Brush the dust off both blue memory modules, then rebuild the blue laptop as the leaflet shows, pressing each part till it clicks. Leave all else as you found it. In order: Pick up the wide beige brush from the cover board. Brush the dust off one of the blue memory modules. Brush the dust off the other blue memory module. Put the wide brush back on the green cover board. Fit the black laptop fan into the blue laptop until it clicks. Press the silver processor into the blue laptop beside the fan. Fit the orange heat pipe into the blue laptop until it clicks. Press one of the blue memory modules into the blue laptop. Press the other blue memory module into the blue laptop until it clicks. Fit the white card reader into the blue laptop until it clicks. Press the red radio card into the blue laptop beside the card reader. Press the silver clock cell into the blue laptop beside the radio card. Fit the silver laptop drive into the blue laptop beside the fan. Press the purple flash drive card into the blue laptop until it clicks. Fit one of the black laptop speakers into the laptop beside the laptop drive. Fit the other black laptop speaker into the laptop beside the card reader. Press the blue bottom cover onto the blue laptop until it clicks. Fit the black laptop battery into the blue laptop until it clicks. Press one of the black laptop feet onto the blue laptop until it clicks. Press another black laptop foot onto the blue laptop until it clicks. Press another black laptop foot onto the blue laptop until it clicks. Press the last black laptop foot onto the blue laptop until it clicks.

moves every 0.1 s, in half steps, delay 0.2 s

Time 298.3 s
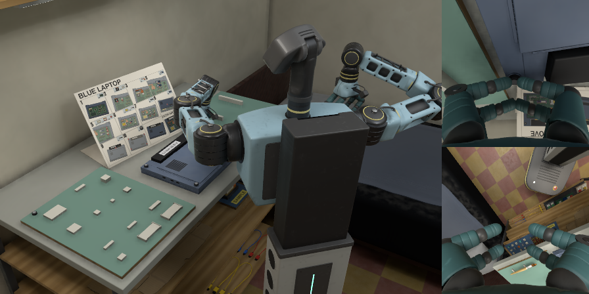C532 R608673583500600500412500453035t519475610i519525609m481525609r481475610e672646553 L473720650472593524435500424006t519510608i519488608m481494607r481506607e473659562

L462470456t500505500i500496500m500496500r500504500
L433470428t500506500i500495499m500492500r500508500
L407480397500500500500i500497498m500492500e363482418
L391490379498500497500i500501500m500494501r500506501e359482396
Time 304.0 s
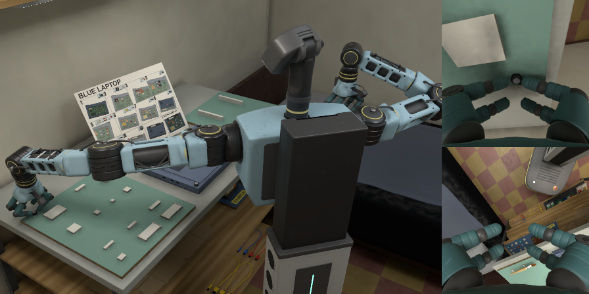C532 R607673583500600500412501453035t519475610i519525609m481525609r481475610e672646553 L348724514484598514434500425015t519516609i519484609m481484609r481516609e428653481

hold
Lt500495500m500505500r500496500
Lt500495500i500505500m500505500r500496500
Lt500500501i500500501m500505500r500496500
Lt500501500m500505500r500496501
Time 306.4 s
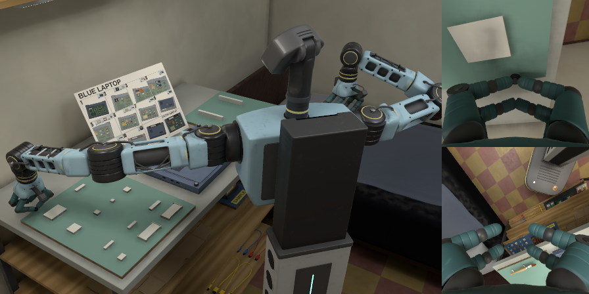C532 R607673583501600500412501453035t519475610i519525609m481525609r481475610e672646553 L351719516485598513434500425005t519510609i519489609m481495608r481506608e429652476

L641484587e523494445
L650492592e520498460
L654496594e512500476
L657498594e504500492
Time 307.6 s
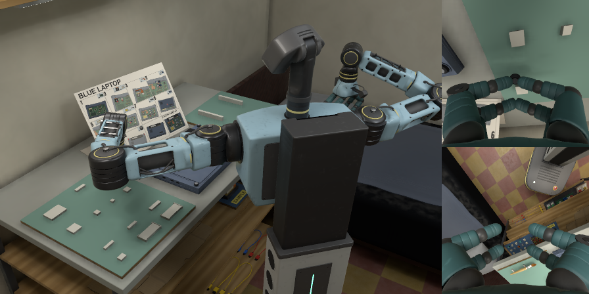C532 R608673583501600500412501453035t519475610i519525609m481525609r481475610e672646553 L417714557483598513434499425005t519510609i519489609m481495608r481506608e430651474

L657500594
L656500593
L656500593e496512651
L654500594502498499500e511510660
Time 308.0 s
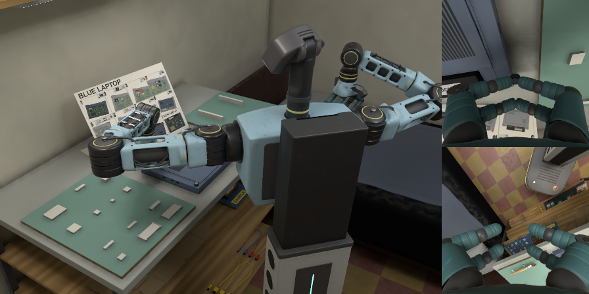C532 R608673583501600500412501453035t519475610i519525609m481525609r481475610e672646553 L440714572484598513434499424005t519510609i519489609m481495608r481506608e426653492

L654500594e525510662
L653500592e543508666
L653498592e556506661
Re499496498 L654498591
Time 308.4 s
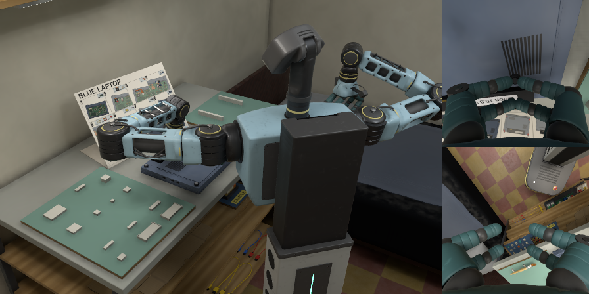C532 R608673583501600500412501453035t519475610i519525609m481525609r481475610e672646553 L460714585484598513435499424005t519510609i519489609m481495608r481506608e429654517

L654498591
L653498592
L653500592
L645500588
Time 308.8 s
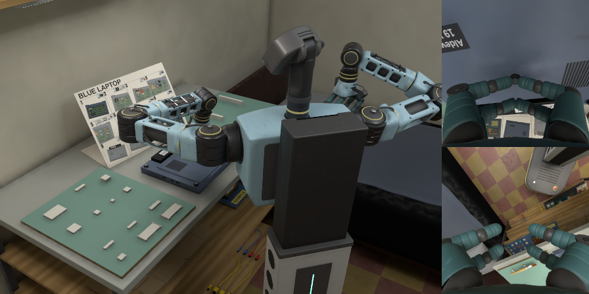C532 R608673584500600500412501453035t519475610i519525609m481525609r481475610e672646553 L486714600484598513435499424005t519510609i519489609m481495608r481506608e441655540

L634500581
L620502572
L604502561
L587506552
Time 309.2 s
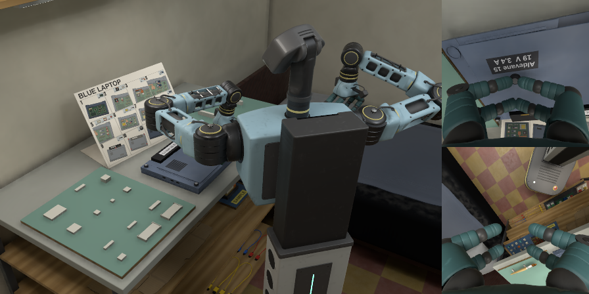C532 R608673584500600500412501453035t519475610i519525609m481525609r481475610e672646553 L505714612483598512435499424005t519510609i519489609m481495608r481506608e459656556

L567508542
L545514529
L526516518
L513514508
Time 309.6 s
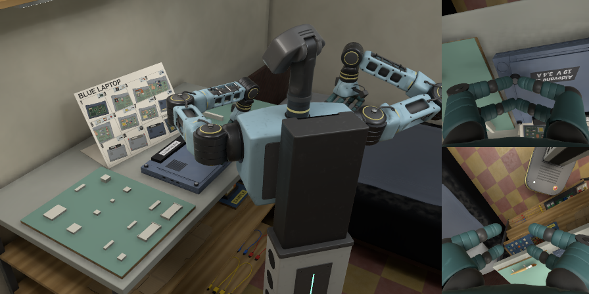C532 R608673584500600500412501453035t519475610i519525609m481525609r481475610e672646553 L519715620484598513435499424005t519510609i519489609m481495608r481506608e472657562

hold
hold
hold
hold
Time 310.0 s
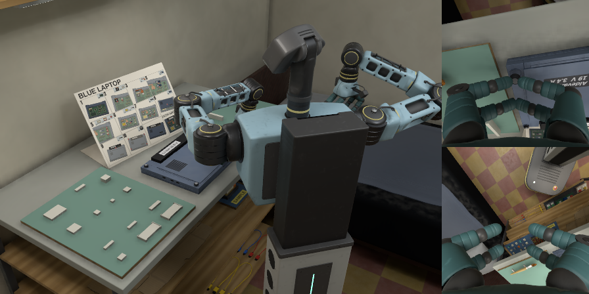C532 R608673584500600500412500453035t519475610i519525609m481525609r481475610e672646553 L521717622484598513435500424005t519510609i519489609m481495608r481506608e474658563

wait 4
L495498496
L493498498
hold
hold
L498500497
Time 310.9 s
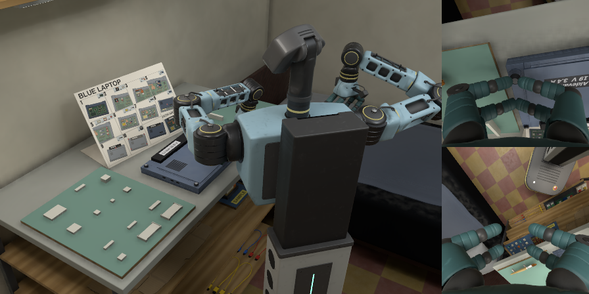C532 R608673584500600500412500453035t519475610i519525609m481525609r481475610e672646553 L521717622484598513435500424005t519510609i519489609m481495608r481506608e473658562

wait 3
L499502498
L499506498
L499512498
L499514498
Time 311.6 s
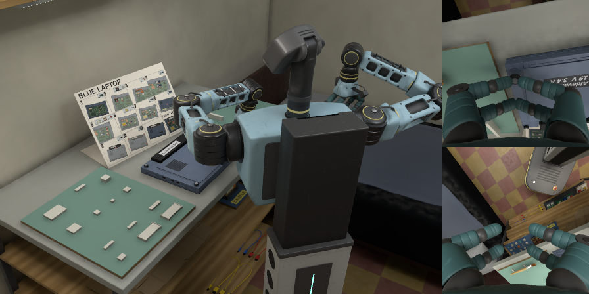C532 R608673584500600500412500453035t519475610i519525609m481525609r481475610e672646553 L521718622484598513435500424005t519510609i519489609m481495608r481506608e473659562

L499516498
L500514497
L500514497
hold
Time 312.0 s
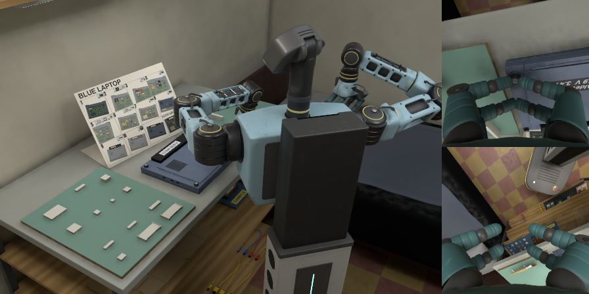C532 R608673584500600500412500453035t519475610i519525609m481525609r481475610e672646553 L521720622484598513435500424005t519510609i519489609m481495608r481506608e474660562

hold
L499508496
hold
hold
L499500496t500496498i500506497m500504497r500496497
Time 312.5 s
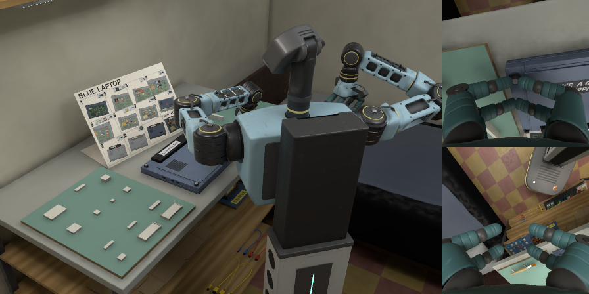C532 R608673583500600500412500453035t519475610i519525609m481525609r481475610e672646553 L521720622484598513435500424005t519510609i519489608m481495608r481506608e474660562

L499490496t500499499i500502499m500501499r500499499
L499472496t500501500i500499500m500499500r500501500
L499452496500500500500t500504500i500496500m500497500r500503500e501474504
L498428497t500508500i500492500m500489500r500509500e497460502
L497412500t500516504i500484504m500480503r500519503
L497404500t500520509i500480509m500475509r500524509
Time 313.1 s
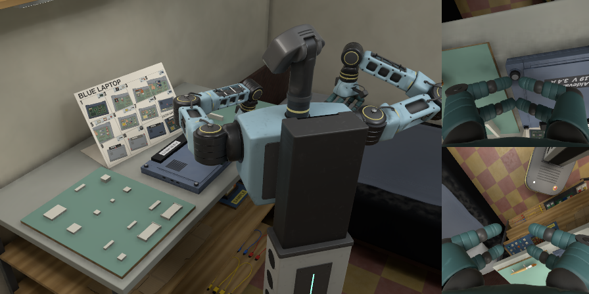C532 R608673584500600500412500453035t519475610i519525609m481525609r481475610e672646553 L521715622484598513435500424012t519514609i519486609m481491608r481510608e473657562

L499404498t500516507
L499412498t500509504
L499424498i500496501
L499442498
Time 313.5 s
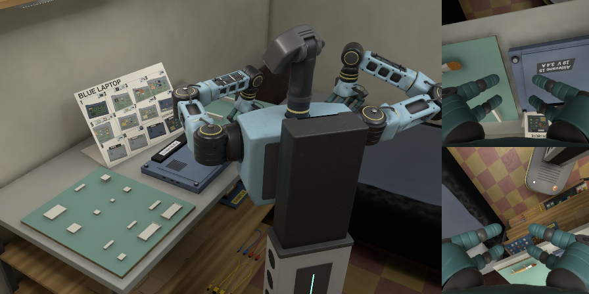C532 R608673584500600500412500453035t519475610i519525609m481525609r481475610e672646553 L521701622484598513435500424049t519533616i519467617m481468616r481532616e473650563

L498458497
Lm500499500
L498486497
hold
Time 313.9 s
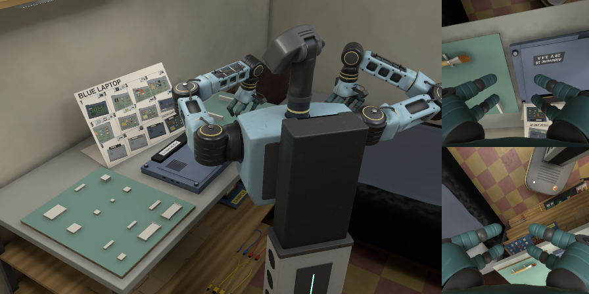C532 R608673584500600500412500453035t519475610i519525609m481525609r481475610e672646553 L521694622484598513435500424051t519534617i519466617m481467617r481533617e473647563

hold
hold
hold
hold
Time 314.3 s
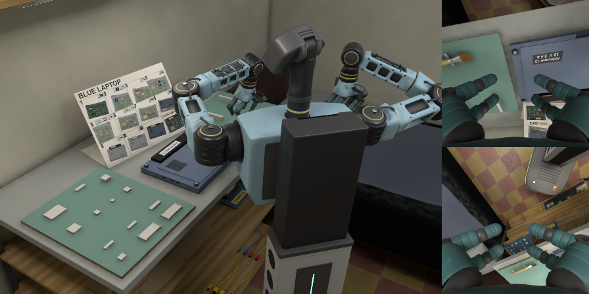C532 R608673584500600500412500453035t519475610i519525609m481525609r481475610e672646553 L520693622484598513435500424051t519534617i519466617m481466617r481533617e473647563

hold
hold
hold
hold
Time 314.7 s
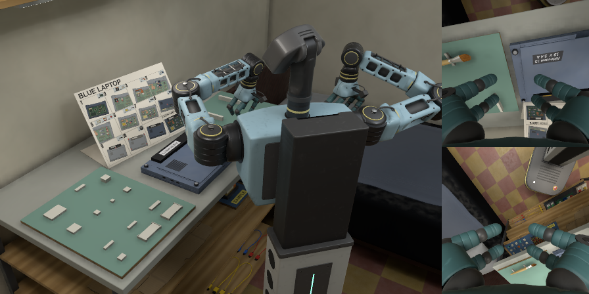C532 R608673584500600500412500453035t519475610i519525609m481525609r481475610e672646553 L520693622484598513435500424051t519534617i519466617m481466617r481533617e473647563

hold
hold
hold
hold
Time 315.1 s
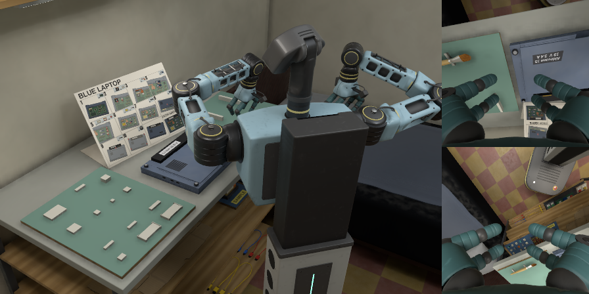C532 R608673584500600500412500453035t519475610i519525609m481525609r481475610e672646553 L520693622484598513435500424051t519534617i519466617m481466617r481533617e473647563

done
